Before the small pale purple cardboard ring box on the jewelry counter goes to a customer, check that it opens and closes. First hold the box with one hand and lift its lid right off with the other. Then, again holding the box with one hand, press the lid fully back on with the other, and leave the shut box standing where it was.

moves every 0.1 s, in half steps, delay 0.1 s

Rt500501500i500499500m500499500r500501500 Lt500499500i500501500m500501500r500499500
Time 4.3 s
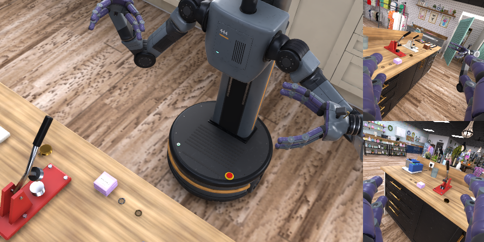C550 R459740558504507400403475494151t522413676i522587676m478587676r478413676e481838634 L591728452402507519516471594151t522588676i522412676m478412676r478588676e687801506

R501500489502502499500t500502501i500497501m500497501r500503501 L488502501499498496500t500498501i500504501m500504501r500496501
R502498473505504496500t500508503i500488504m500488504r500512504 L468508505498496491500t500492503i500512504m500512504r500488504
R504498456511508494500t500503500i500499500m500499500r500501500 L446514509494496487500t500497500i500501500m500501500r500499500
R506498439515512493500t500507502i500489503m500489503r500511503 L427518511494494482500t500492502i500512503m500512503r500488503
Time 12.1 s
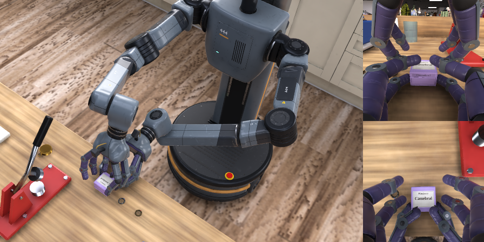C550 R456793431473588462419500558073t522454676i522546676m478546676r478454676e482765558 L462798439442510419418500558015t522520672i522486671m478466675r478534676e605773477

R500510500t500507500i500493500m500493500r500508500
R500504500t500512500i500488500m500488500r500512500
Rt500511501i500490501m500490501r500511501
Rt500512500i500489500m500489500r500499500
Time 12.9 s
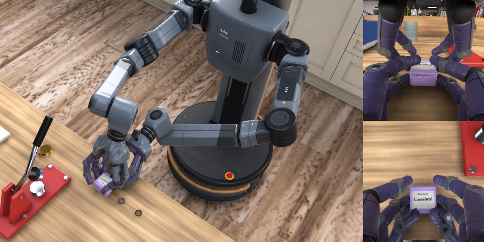C550 R456796431473588462419500558034t522472675i522525674m478534676r478464676e481766558 L462798439442510419418500558015t522520672i522486671m478466675r478534676e605773477

Rt500508497i500488496
Ri500496498
hold
Ri500501500
R500498500
R500494500
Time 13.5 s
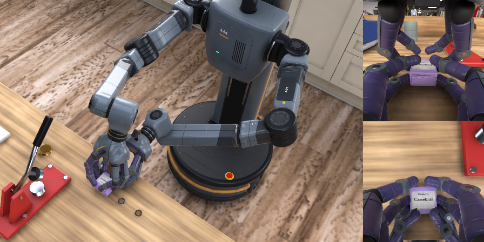C550 R456796431473588462419500558010t522482671i522511669m478533676r478465676e481766558 L462798439442510419418500558015t522520672i522486671m478466675r478534676e605773477

R500490500
R499488498 L500500500
R496488495498500501500
R492490486495500504500
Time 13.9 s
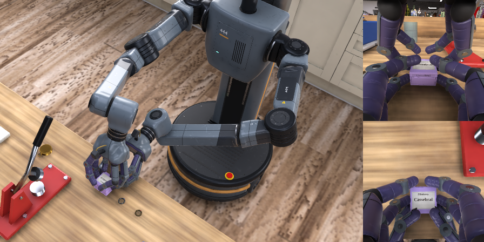C550 R456795431473588462419500558010t522482671i522512669m478533676r478465676e482766558 L462798439442509419418500558015t522520672i522486671m478466676r478534676e604773477

R487496480495500504500
R484490477494500505500
R484480480494500505500
R489466486494500505500
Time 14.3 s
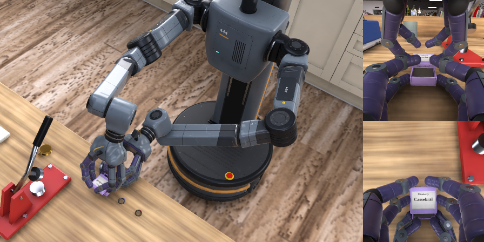C550 R453793427470586459419500558010t522482671i522512669m478533676r478465676e485762556 L462798439442510419418500558015t522520672i522486671m478466675r478534676e604773477

R494454492495500504500
R499454498497500502500
R500462500497500502500
R500480500
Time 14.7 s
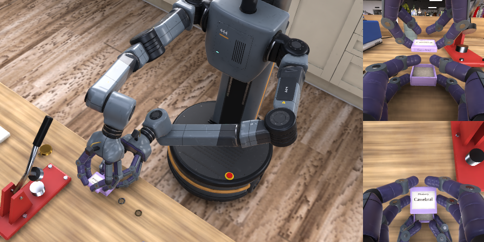C550 R451784424468584456419500558010t522482671i522512669m478533676r478465676e487757555 L462798439442510419418500558015t522520672i522486671m478466675r478534676e604773477

hold
hold
hold
hold
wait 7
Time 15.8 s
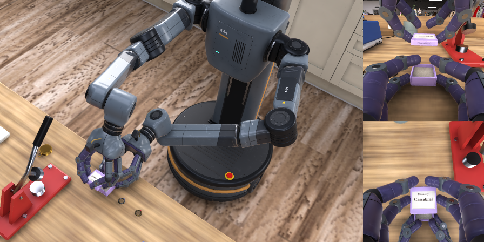C550 R451782424468583455419500558010t522482671i522512669m478533676r478465676e487756555 L462798439442510419418500558015t522520672i522486671m478466675r478534676e604773477

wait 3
R500516500
R500534500502500499500
R501544502503500498500
R504544505505500496500
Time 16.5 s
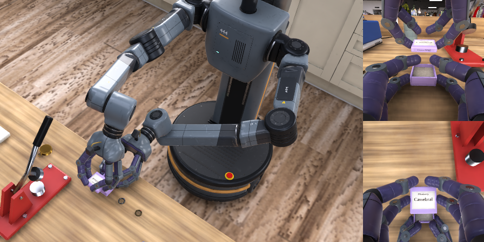C550 R451785424468584456419500558010t522482671i522512669m478533676r478465676e487758555 L462798439442510419418500558015t522520672i522486671m478466675r478534676e605773477

R507536512505500496500
R511522517505500496500
R513514520505500496500e487528510
R516508520506500495500e488520507
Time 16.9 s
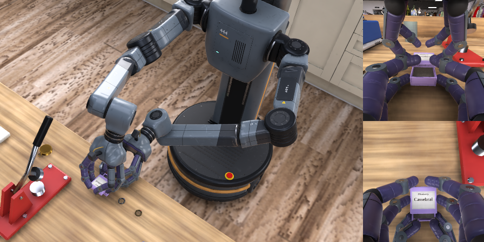C550 R453793427470586459419500558010t522482671i522512669m478533676r478465676e484763557 L462798439442510419418500558015t522520672i522486671m478466675r478534676e605773477

R512506518
R508502514503500498500
R506508508
R503506500502500499500
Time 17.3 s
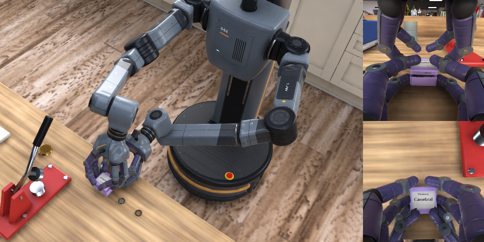C550 R456795431472588461419500558010t522482671i522512669m478533676r478465676e481766558 L462798439442510419418500558015t522520672i522486671m478466675r478534676e604771477

R500512500
R500514500
R500518500
R500522500
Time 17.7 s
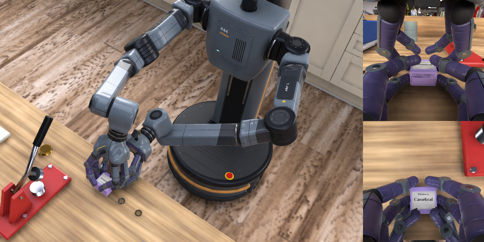C550 R456796431472588461419500558010t522482671i522512669m478533675r478465676e481767558 L462798439442510419418500558015t522520672i522486671m478466675r478534676e604772477

hold
R498520501
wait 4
R500512500
R500504500t500494502i500507503m500482496r500518496
R500502500t500477504i500525506m500502500r500498500
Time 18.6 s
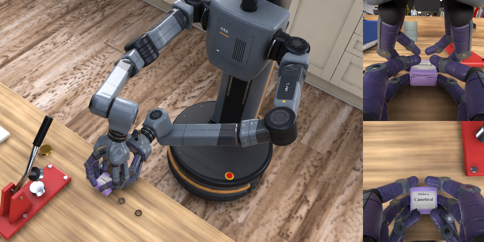C550 R456796431473588462419500558010t522482671i522512669m478534675r478466675e482767558 L462798439442510419418500558015t522520672i522486671m478466675r478534676e604772477

R500500500t500463505i500542507m500521501r500479501
R498496501t500465503i500541504m500525501r500474501
R500492500m500524500r500475500 Lt500501500i500499500m500520494r500479494
R500482500m500511499r500488499 L501500502t500510502i500489503m500510497r500489497
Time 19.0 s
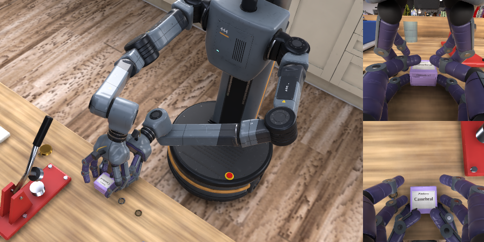C550 R456796431473588462419500558079t522449677i522547677m478549677r478451677e482767558 L462798439442510419418500558015t522520672i522486671m478466675r478534676e604772477

R500470500r500497499 L502500503t500527504i500470506m500490501r500510501
R501452502 Lt500536504i500458505m500476501r500524501
R505438506r500501500 L501500502t500530501i500464502m500474500r500526500
R508434514 L502498503t500516500
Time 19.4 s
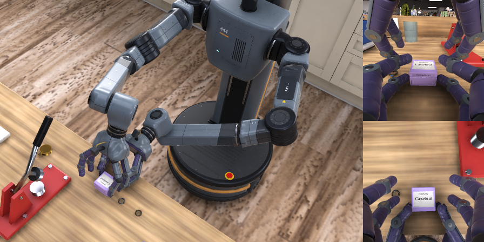C550 R456789431473588462419500558099t522441676i522559676m478560676r478440676e483763558 L462798440442510419418500558062t522543676i522462676m478459676r478542676e604771477

R515434519 L503498508t500508499m500492499r500508499
R517440525 L515494522t500502500i500497500m500498500r500502500
R520448528 L528490539
R518458526 L539482553
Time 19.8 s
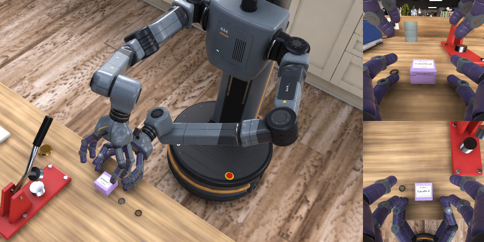C550 R459775435473588462419500558100t522441676i522559676m478560676r478440676e481757559 L464797442442510419418500558100t522560676i522441676m478440676r478560676e606771477

R517466522 L546476561
R514476517 L542474556e523482494
R510484513e498502501 L532476546e512462499
R503490508 L522482534e503464498
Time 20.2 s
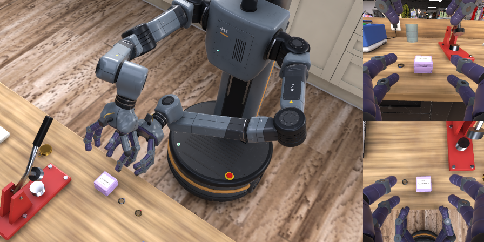C550 R463767440472588462419500558100t522440676i522559676m478560676r478440676e479756561 L473793454442510419419500558101t522560676i522440676m478440676r478560676e612769475

R502496503 L515488522
R501496502 L507494509
hold
L500500500
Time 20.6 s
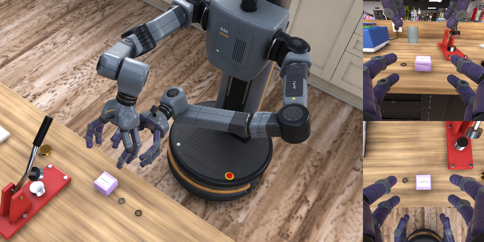C550 R463766441473588462419500558100t522440676i522559676m478560676r478440676e479756561 L477790460442510419419500558101t522560676i522440676m478440676r478560676e613764475

hold
hold
hold
hold
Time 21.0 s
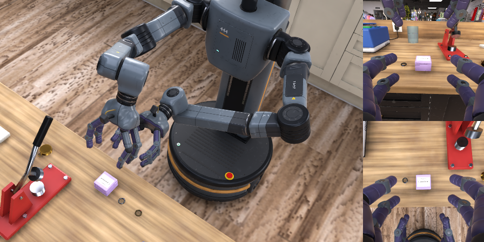C550 R463766441473588462419500558100t522440676i522559676m478560676r478440676e479756561 L477790460442510419418500558101t522560676i522440676m478440676r478560676e613764475

hold
hold
hold
hold
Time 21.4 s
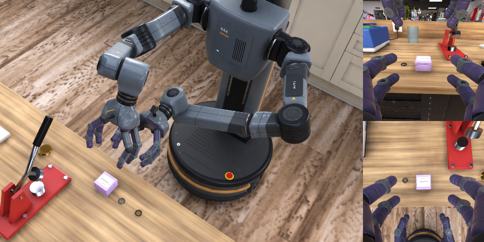C550 R463766441473588462419500558100t522440676i522559676m478560676r478440676e479756561 L477790460442510419418500558101t522560676i522440676m478440676r478560676e613764475

done
